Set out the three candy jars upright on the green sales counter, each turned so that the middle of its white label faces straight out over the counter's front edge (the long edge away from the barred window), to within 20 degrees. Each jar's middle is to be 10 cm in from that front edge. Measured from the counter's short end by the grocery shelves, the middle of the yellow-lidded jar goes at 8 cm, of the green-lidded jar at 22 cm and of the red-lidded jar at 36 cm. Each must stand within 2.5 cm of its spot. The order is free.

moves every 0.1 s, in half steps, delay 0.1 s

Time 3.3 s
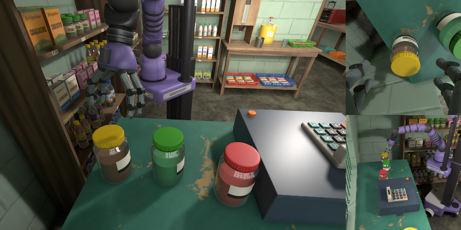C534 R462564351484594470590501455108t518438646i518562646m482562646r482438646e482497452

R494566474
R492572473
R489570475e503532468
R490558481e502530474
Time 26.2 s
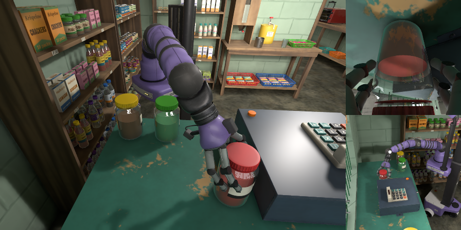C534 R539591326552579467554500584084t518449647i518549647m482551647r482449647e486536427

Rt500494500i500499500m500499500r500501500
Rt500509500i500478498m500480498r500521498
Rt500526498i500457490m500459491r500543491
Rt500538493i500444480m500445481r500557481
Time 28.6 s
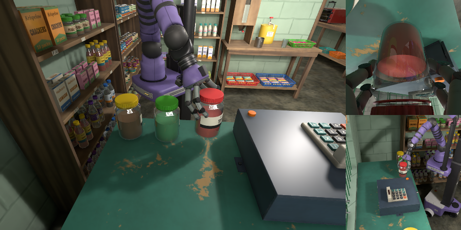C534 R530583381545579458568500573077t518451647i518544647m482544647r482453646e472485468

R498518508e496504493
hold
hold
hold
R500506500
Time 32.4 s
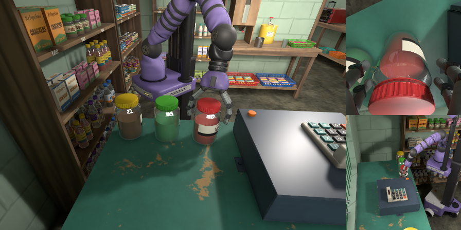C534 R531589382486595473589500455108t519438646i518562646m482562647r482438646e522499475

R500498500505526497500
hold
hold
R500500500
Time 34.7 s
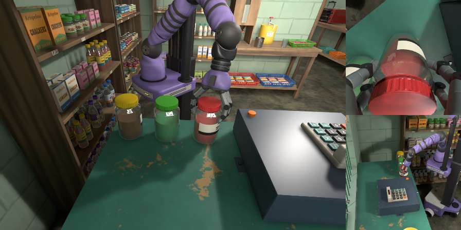C534 R531586382486596476586500449072t519455646i518543646m482544646r482454646e521499473

R498488501500452500500
R498490501500446500500
R498492501500444500500
R500494500500442500500
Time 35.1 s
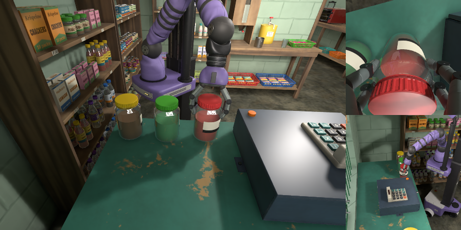C534 R531585382496596473599500486072t519455646i518543646m482544646r482454646e513493473

R498492500500442500500
R498492501500444500500e463486493
R498494501500444500500e465488492
R498494500498442500500
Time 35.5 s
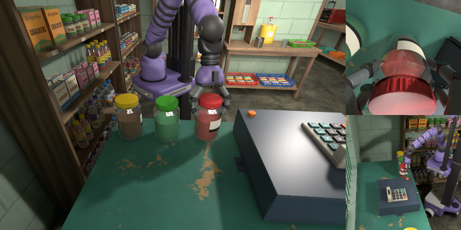C534 R531584382508596474596500530072t519455646i518543646m482544646r482454646e504490472

R494494499498442500500
R494494499500442500500
R496496499500444500500
R496500499500444500500e474506478
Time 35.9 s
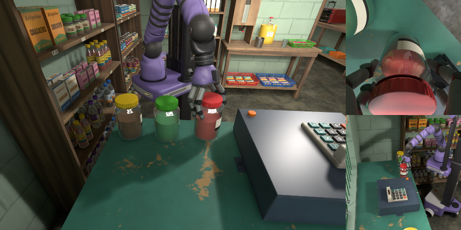C534 R530583382518596479574501567072t519455646i518543646m482544646r482454646e496489467

R496500499500442498500
R498500500500442498500
R496500499500444500500
R498502500500444500500
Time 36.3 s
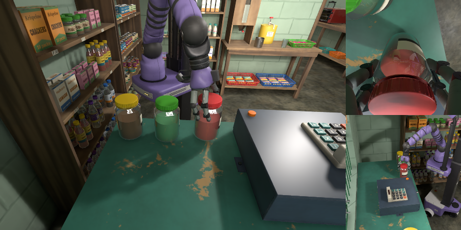C534 R530584382526596489538500592072t519455646i518543646m482544646r482454646e490492462

R499502498500450500500e491516475
R499502498500460500500
R502500500500472500500
hold
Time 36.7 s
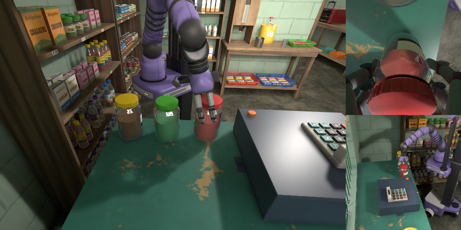C534 R530585382528596498508500600072t519455646i518543646m482544646r482454646e489495457

R500498502498498500500
hold
R498498500500500500500
R498498500
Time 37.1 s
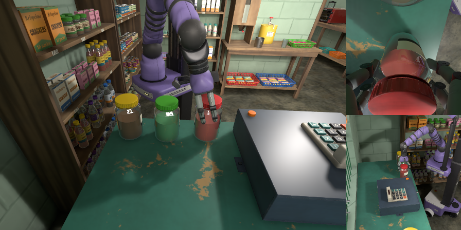C534 R530585382528596498506500600072t519455646i518543646m482544646r482454646e488495457

hold
R500500502
R500510502
R500516500
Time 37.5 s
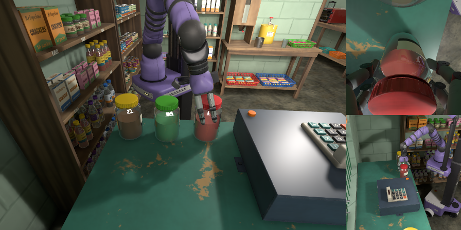C534 R530586382528596498506500600072t519455646i518543646m482544646r482454646e488495456

R500514500e490504489
R500508500e488502491
R500502502
hold
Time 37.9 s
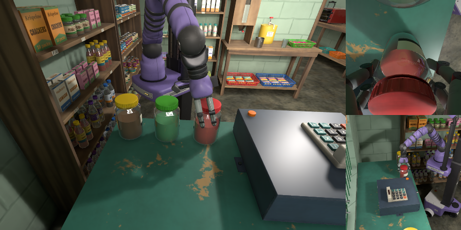C534 R530589382528596498507500600072t519455646i518543646m482544646r482454646e487496455

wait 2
R500500500t499521497i501467493m501467493r501534494
Rt500502500i500497500m500497500r500503500
Rt500499500i500501500m500501500r500499500
R498498500t500499500i500501500m500501500r500499500
Rt500498500i500501500m500501500r500499500
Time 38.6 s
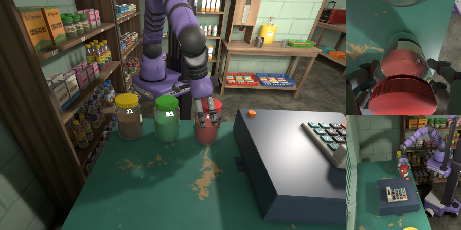C534 R530589382528596498506500600077t519453646i518546646m482547646r482451646e487496455

R500496500t500498500i500501500m500501500r500498500
R498486500t500493500i500508500m500507500r500493500
R496472501t500489500i500516500m500514500r500488500
R493460503t500488500i500515500m500514500r500488500
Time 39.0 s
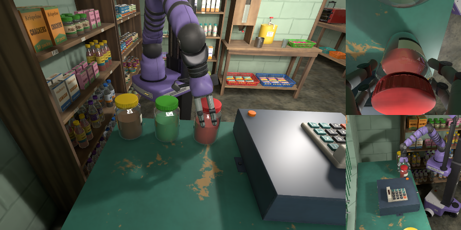C534 R529586382528596498506500600092t519446646i518553647m482554647r482445646e486495456

R491448502i500509500m500509500r500493500
R485430505t499496500m500503500
R475416509
R463414518
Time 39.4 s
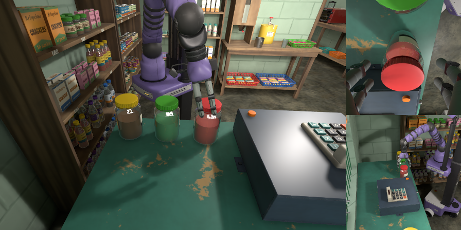C534 R526571383528596498507500600108t518438646i518562647m482562647r482438646e484490461

R455424526
R455440526
R464458520
R481478510
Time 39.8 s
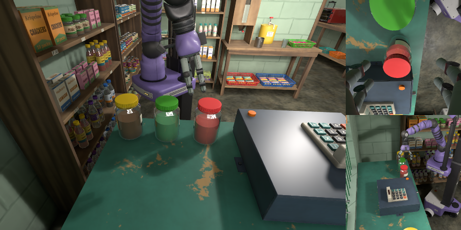C534 R516557388528596498507501600109t518438646i518562647m482562647r482438646e479485469

hold
hold
R500500500
hold
hold
